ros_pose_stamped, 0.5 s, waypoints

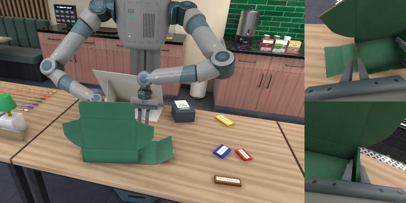R 624 -182 32, 81 0 -58, 9 -99 13, 18. L 526 71 101, 33 0 -94, 6 -100 2, 19. Base. Camera 1335 180 724, -87 -7 -48, -10 99 4
right_pose: {position: {x: 0.6242, y: -0.1825, z: 0.0325}, orientation: {x: 0.887, y: 0.071, z: 0.454, w: 0.038}}
right_gripper: {position: 0.0182}
left_pose: {position: {x: 0.5264, y: 0.0706, z: 0.1011}, orientation: {x: 0.985, y: 0.031, z: 0.168, w: 0.006}}
left_gripper: {position: 0.0185}
base: {forward: 0.0000, left: 0.0000, turn_left: 0.000}

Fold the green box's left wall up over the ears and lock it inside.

right_pose: {position: {x: 0.6155, y: -0.1870, z: 0.0272}, orientation: {x: 0.887, y: 0.069, z: 0.453, w: 0.050}}
right_gripper: {position: 0.0151}
left_pose: {position: {x: 0.5298, y: 0.2002, z: 0.1068}, orientation: {x: 0.989, y: 0.035, z: 0.101, w: 0.102}}
base: {forward: -0.0002, left: -0.0001, turn_left: -0.001}
